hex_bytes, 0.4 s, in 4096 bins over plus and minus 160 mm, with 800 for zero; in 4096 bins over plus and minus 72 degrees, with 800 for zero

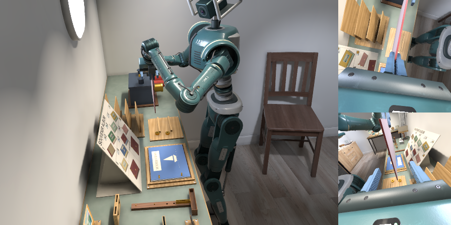R -138 634 1708, 10 17 -98, -99 0 -11, 75. L -110 553 1480, -5 86 50, 99 -1 10, 4. Base. Camera 909, -2 45 89, 100 5 0

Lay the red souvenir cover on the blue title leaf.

8027FC82F800800800AEE8008047FC8017FD801FFF800800800
